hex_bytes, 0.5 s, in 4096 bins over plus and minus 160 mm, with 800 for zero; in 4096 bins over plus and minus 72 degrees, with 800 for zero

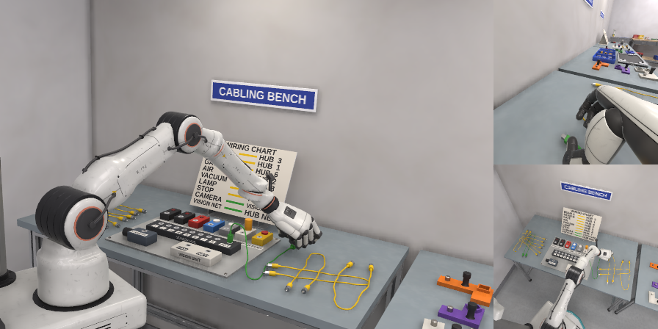R 226 638 1609, 21 86 47, 91 1 -41, 25, tips 23 32 156, 24 97 157, 9 61 106, -14 57 93, -30 55 84. Base. Camera 671, 1 22 97, 100 -6 0

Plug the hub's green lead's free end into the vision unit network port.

7B776A7DE7B07FE88EE3180A8337F58157CF7FA8017FE7F0800800800800800800800800800
